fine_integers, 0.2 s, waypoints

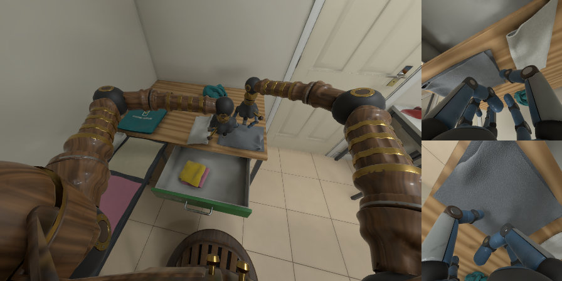R 831 -72 842, 3 0 -100, 5 100 0, 54, tips 0 -37 178, -26 0 114, 0 37 179, -140 0 161. L 704 54 895, 44 2 -90, -27 96 -12, 55, tips 0 37 179, -15 0 128, 0 -37 179, -58 0 179. Base. Head 11 49. Camera 115 15 1485, 64 12 -76, 18 -98 0
83055,-7239,84168,797,31144,12,5431,0,-3711,17834,-2599,2,11353,-29,3681,17862,-14003,2,16056,70441,5354,89475,-4064,26588,-705,5468,0,3697,17872,-1470,-7,12841,41,-3730,17856,-5780,-6,17942,0,0,0,1845,8549

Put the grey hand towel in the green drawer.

83873,-7246,84100,792,31359,-69,5466,0,-3732,17843,-2622,2,11384,-20,3770,17876,-13964,2,16081,70233,2816,88597,-2811,26410,-721,5493,0,3717,17879,-1871,-7,12441,40,-3742,17852,-5801,-6,17949,-22,-13,-2,1844,8549
